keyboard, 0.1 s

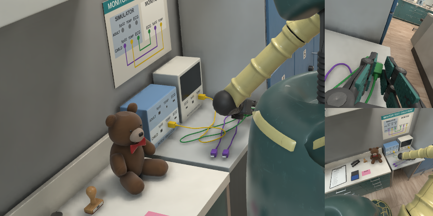R 241 846 1830, 45 46 76, 86 -1 -51, 18. Base. Camera 905, -4 41 91, 99 10 0

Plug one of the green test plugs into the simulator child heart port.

> a11 r5 s3 k2 q5 j1 x18
